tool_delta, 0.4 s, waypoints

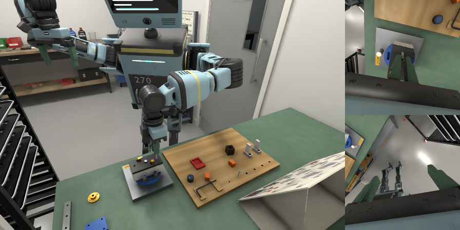R -428 193 693, 0 100 0, -98 0 19, 110. L -64 457 494, 0 100 -1, 44 -1 -90, 9. Base. Camera 603, 0 53 85, 100 0 0

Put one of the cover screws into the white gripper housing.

R500500500 L500500521500500500491
